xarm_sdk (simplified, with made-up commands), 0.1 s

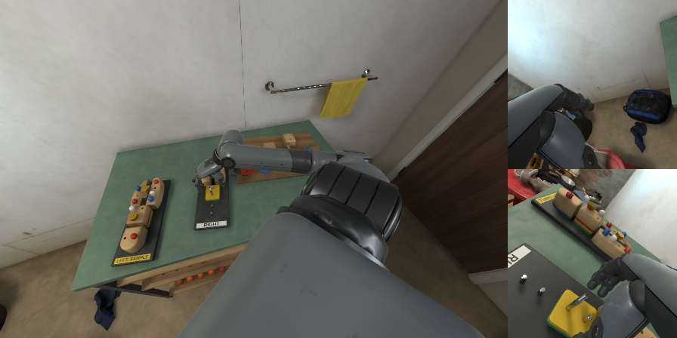R 464 -259 73, -1 0 -100, 72 70 -1, 63, tips 17 7 124, 27 86 125, 6 86 124, -13 40 66. L 414 443 356, 0 0 -100, -100 0 0, 96, tips 17 13 122, 29 -106 123, 6 -107 125, -18 -107 121. Base. Head -52 50. Camera 98 -61 630, 39 -51 -77, -79 -61 0
right.set_servo_cartesian([464.2, -259.1, 73.1, -179.5, -0.2, 134.2])
right.set_gripper_position(558)
right.move_thumb(17.1, 6.8, 123.6)
right.move_index(27.2, 86.4, 124.7)
right.move_middle(5.6, 86.2, 124.4)
right.move_ring(-13.1, 40.4, 66.2)
left.set_servo_cartesian([414.5, 443.4, 356.1, 180.0, 0.0, -90.0])
left.set_gripper_position(850)
left.move_thumb(16.9, 12.7, 121.9)
left.move_index(29.1, -106.0, 123.5)
left.move_middle(5.6, -107.0, 124.6)
left.move_ring(-18.0, -107.0, 121.0)
base.move(0.0, 0.0, 0.0)
head.move(-52.2, 50.0)

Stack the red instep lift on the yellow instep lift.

right.set_servo_cartesian([458.1, -296.7, 100.0, -179.5, -0.3, 134.2])
right.set_gripper_position(560)
right.move_thumb(16.3, 6.0, 123.6)
right.move_index(26.7, 86.6, 124.7)
right.move_middle(5.6, 85.7, 124.5)
right.move_ring(-13.3, 40.6, 65.9)
left.set_servo_cartesian([414.3, 443.3, 356.2, 180.0, 0.0, -90.0])
